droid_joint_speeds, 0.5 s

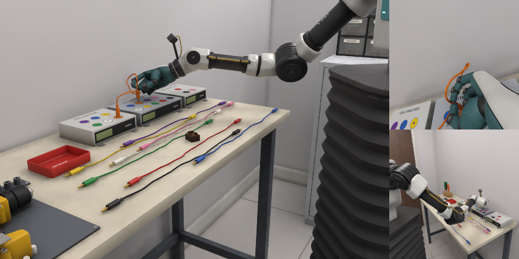R joints 26 31 70 42 -34 64, 649 -456 90, 68 57 -46, 58 -80 -13, 0, tips 17 37 106, 23 52 108, 7 45 63, -10 43 56, -22 42 51. Torso joints 362. Base. Camera 599 807 390, -11 -94 -33, -99 12 -1

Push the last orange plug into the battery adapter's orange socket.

[-0.01, 0.00, 0.03, -0.02, -0.01, 0.03, 1.00, 0.000, 0.000, 0.000, 0.000, 0.000, 0.000, 0.000, 0.000, 0.000, 0.000, 0.000, 0.000, 0.000, 0.000, 0.000, 0.000, 0.000, 0.000, 0.000]
